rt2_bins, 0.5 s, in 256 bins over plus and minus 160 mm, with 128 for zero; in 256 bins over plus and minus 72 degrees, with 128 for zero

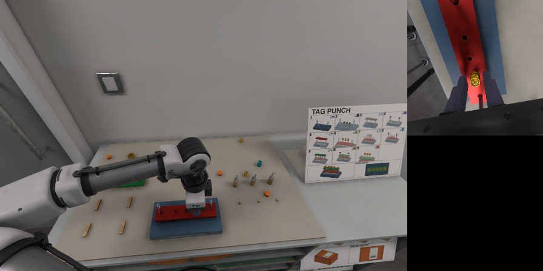R 521 -7 965, -1 -1 -100, 100 -1 -1, 26. Base. Head -5 39. Camera 256 -7 1461, 78 -7 -63, -8 -100 0

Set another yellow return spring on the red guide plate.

0 149 101 167 128 128 119 173 128 128 128 128 128
